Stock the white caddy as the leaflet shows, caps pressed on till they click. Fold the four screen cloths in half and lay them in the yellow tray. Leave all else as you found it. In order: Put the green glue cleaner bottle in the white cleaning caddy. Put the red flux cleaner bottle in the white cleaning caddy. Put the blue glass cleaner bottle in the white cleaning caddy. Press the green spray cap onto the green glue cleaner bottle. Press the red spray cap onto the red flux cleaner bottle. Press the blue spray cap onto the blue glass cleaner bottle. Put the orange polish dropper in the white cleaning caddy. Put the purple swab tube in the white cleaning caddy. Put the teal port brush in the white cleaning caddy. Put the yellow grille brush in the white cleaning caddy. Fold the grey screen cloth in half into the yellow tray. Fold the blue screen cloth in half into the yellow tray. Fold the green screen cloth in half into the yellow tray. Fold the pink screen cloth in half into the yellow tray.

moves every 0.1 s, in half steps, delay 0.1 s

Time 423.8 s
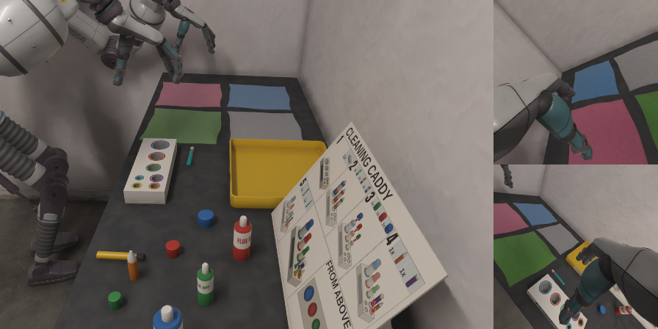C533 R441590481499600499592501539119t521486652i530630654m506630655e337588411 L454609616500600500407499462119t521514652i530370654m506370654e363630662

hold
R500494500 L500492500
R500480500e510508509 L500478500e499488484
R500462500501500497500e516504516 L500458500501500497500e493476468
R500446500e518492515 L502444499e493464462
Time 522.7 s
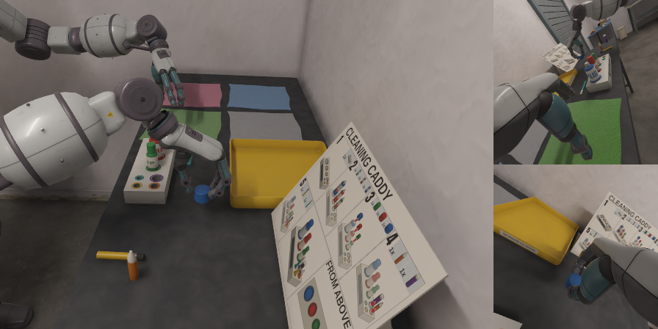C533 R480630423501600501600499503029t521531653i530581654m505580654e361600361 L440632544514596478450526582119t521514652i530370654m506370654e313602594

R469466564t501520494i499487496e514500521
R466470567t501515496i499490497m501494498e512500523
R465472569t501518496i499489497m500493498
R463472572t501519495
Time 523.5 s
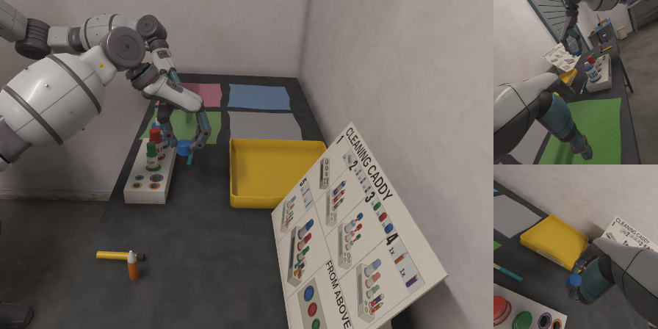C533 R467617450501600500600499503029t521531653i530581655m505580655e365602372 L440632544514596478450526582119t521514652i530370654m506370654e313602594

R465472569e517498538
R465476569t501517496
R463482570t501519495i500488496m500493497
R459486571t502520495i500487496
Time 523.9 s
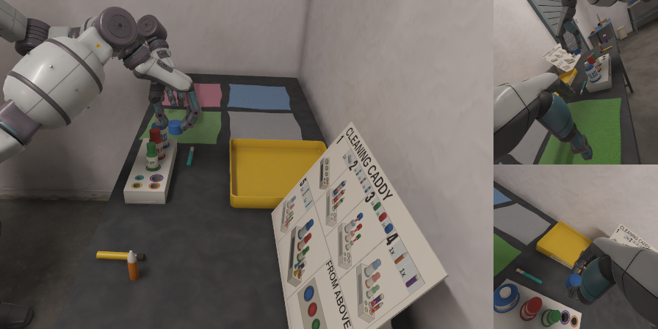C533 R459611465501600500600499503029t521531653i530581654m506580655e368602381 L440632544514596478450526582119t521514652i530370654m506370654e313602594

R457492572
R457496572e507504544
R457500572t502522494m501493497e518486528
R460502569t502523494i499486496m501492497e529470511
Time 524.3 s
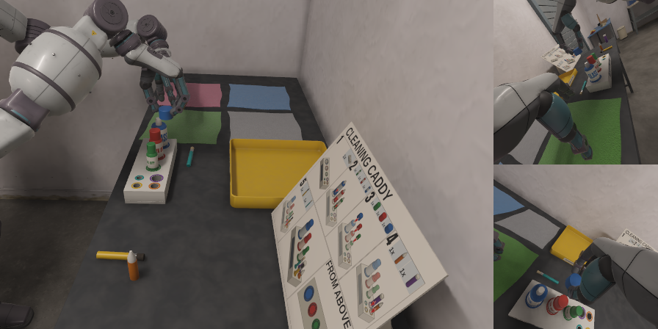C533 R449609482500600500600500503029t521531653i531581654m505580654e370602392 L440632544514596478450526582119t521514652i530370654m506370654e313602594

R468508553e528468501
R476522536e511488502
R489526517
R498526505
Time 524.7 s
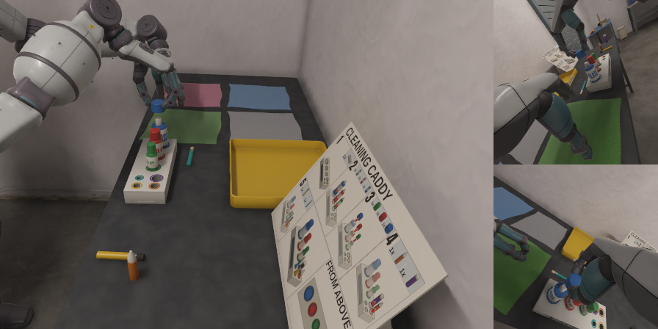C533 R443612493501600500600499503029t521531653i530581654m505580654e373599393 L440632544514596478450526582119t521514652i530370654m506370654e313602594

R502516499
hold
R500500500
hold
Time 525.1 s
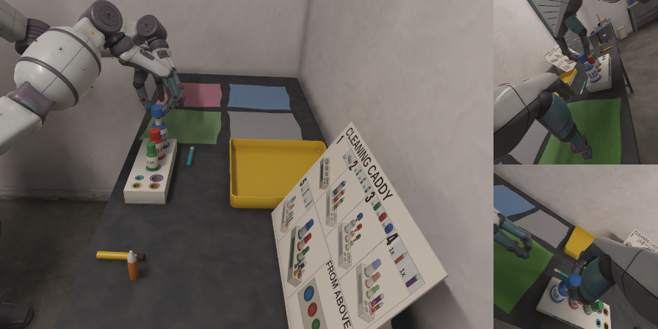C533 R443615493500600500600500503029t521531653i530581654m505580654e372600393 L440632544514596478450526582119t521514652i530370654m506370654e313602594

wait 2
R498502501
R498504501
R497506503
R499508503
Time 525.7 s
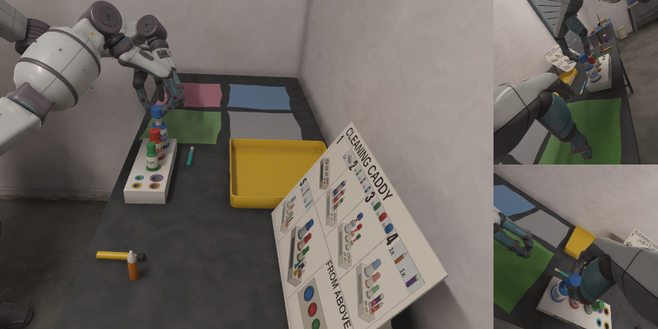C533 R443616493500600500600500503029t521531653i530581654m505580654e372600393 L440632544514596478450526582119t521514652i530370654m506370654e313602594

R500510500
R500510500
R500510500
R500508500
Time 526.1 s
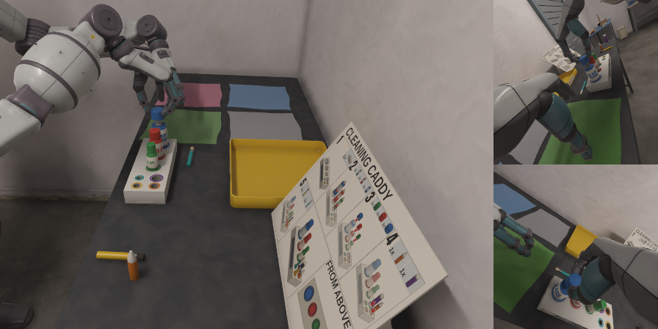C533 R443618493500600500600500503029t521531653i530581654m505580654e371601393 L440632544514596478450526582119t521514652i530370654m506370654e313602594

R500508500
R500510500
R500510500
R500510500
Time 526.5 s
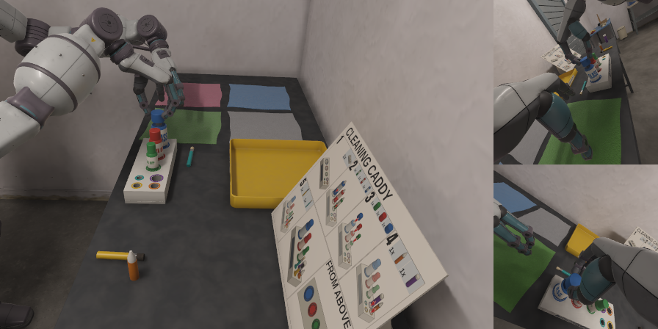C533 R443620493500600500600500503029t521531653i530581654m505580654e371602393 L440632544514596478450526582119t521514652i530370654m506370654e313602594

R500508500
R500510500
R502510499
R500510500
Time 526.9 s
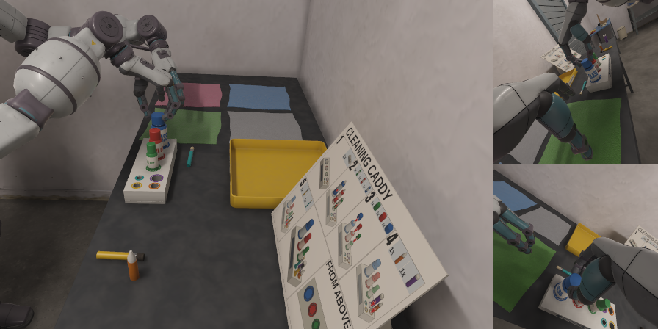C533 R443622493500600500600500503029t521531653i530581654m505580654e370602393 L440632544514596478450526582119t521514652i530370654m506370654e313602594

R500508500
R500508500
R500512500
R500516500
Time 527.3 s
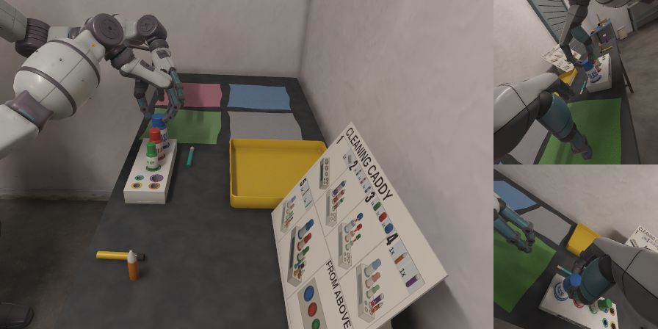C533 R443623493501600500600499503028t521531653i530581654m505580654e369603392 L440632544514596478450526582119t521514652i530370654m506370654e313602594

R500518500
R500498500
hold
hold
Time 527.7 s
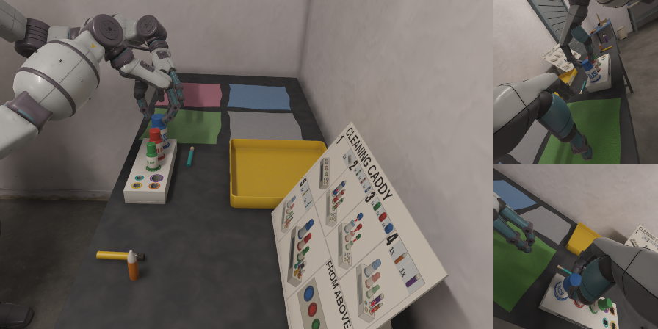C533 R443623493500600500600500503029t521531653i530581654m505580654e369603393 L440632544514596478450526582119t521514652i530370654m506370654e313602594

R500500500
hold
hold
Rt501513497i499492498m501496499
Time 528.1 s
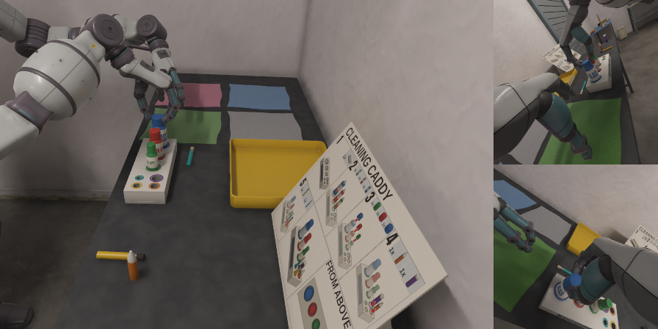C533 R443623493500600500600500503029t521531653i530581654m506580654e369603393 L440632544514596478450526582119t521514652i530370654m506370654e313602594

Rt500501500i500499500m500499500
Rt500499500i500501500m500501500
hold
Rt500500499i500501500m500501500
Ri500501500m500501500
Rt500496500i500505500m500505500
Rt500492501i500510500m500512500
Rt500490501i500511500m500513500
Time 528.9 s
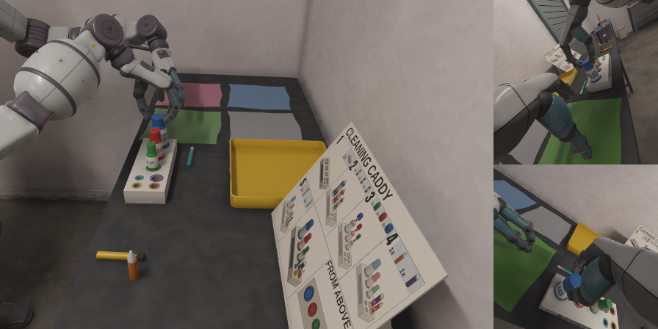C533 R443623493500600500600500503038t521527653i530586654m505585654e369603393 L440632544514596478450526582119t521514652i530370654m506370654e313602594

Rt500494500i499508500
Rt500498500
hold
Ri500501500
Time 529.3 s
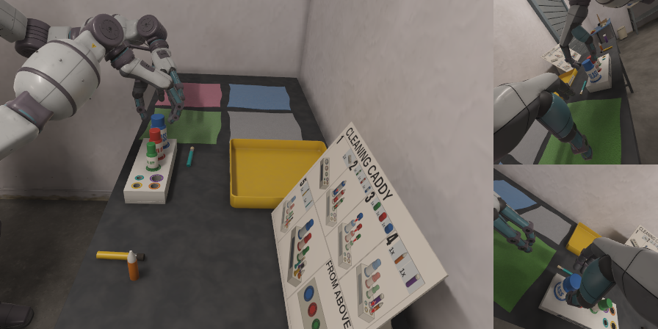C533 R443623493500600500600500503056t521519653i530596654m505596655e369603393 L440632544514596478450526582119t521514652i530370654m506370654e313602594

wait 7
R500480500
R499460498
R500442494
R499440485
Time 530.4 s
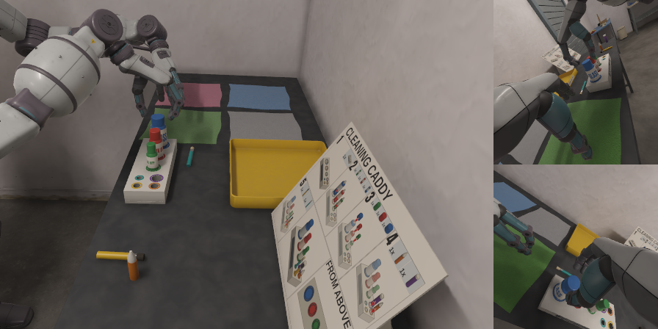C533 R443617493501600500600499503056t521519653i530596654m505596655e371601393 L440632544514596478450526582119t521514652i530370654m506370654e313602594

R503450465e513478476
R503472442e503486454
R504490425e490496440
R504500418e483502432
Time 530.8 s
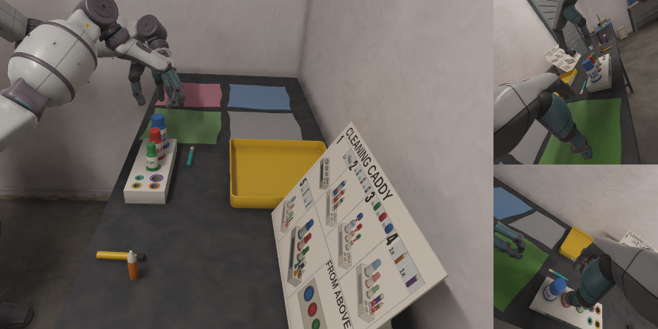C533 R443608486501600500600499503056t521519653i530596654m505596655e373598388 L440632545514596477450527582119t521514652i530370654m506370654e313602594

R507500415
R505502416
R504502414
R504502414
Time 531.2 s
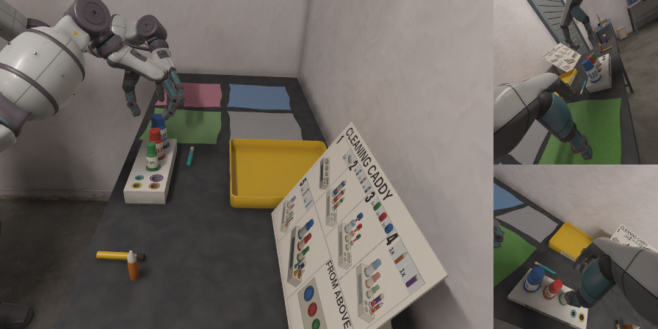C533 R444609466501600500600499503056t521519653i530596654m505596655e367599370 L440632544514596477450527582119t521514652i530370654m506370654e313602594

R504504414e474490431
R505502416e474486431
R505502416e470486432
R504502414
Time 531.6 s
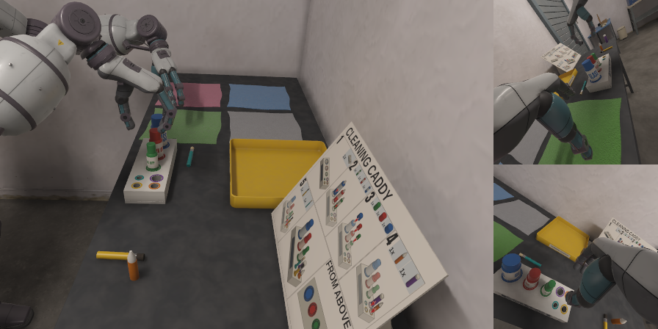C533 R445609448500600500600500503056t521519653i530596654m505596655e360597355 L440632544514596477450527582119t521514652i530370654m506370654e313602594

R505502416
R507506415
R507508415
R507508415
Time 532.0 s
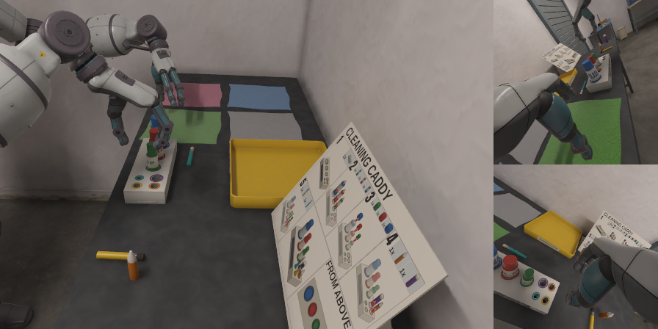C533 R446610430500600500600500503056t521519653i530596654m505596655e352594342 L440632544514596477450527582119t521514652i530370654m506370654e313602594

R507510415
R507512415e463476443
R507512415e461474443
R507512417e462474450
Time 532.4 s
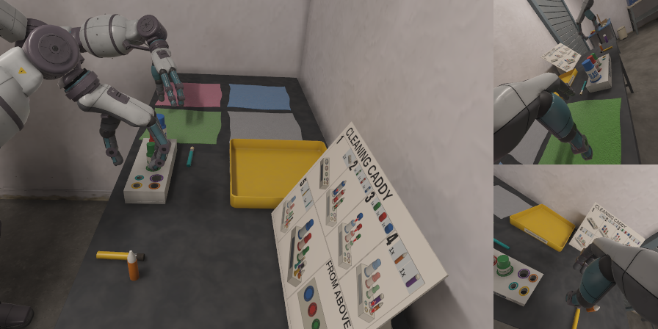C533 R448612414500600500600500503056t521519653i530596654m505596655e346591332 L440632544514596477450527582119t521514652i530370654m506370654e313602594

R509510416500500500500
R507514415
R507512415
R507512417
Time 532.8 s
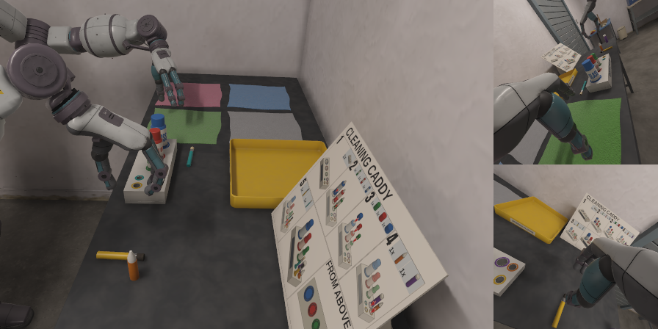C533 R449615394500600500600500503056t521519653i530596654m505596655e335585320 L440632544514596477450527582119t521514652i530370654m506370654e313602594

R507516421
R506524430
R503534454
R504544480
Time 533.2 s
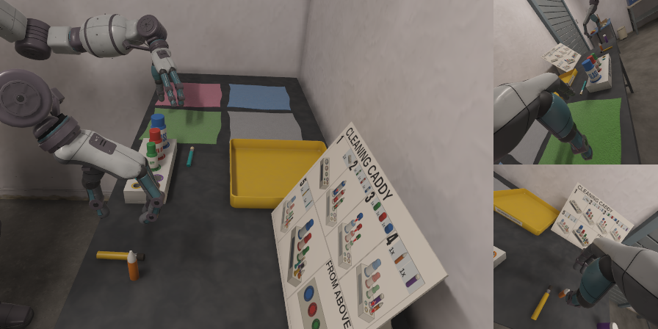C533 R451619378500600500600500503056t521519653i530596654m505596655e329581314 L440632544514596478450527582119t521514652i530370654m506370654e313602594

R501544496
R500532500
R500518500
hold
